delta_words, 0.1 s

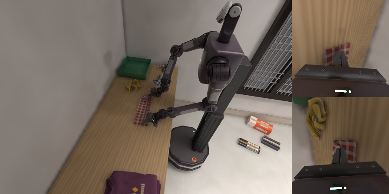R 63 1099 1134, -64 71 29, 72 69 -9, 3. L 15 1100 792, -68 72 14, -70 -69 15, 2. Base. Camera 1145, 2 70 71, 100 -2 0

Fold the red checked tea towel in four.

R right 14 down 13 near 3 tipaway 1 tipleft 1 close 3 L right 14 down 12 near 4 tipleft 2 close 2 B500500500
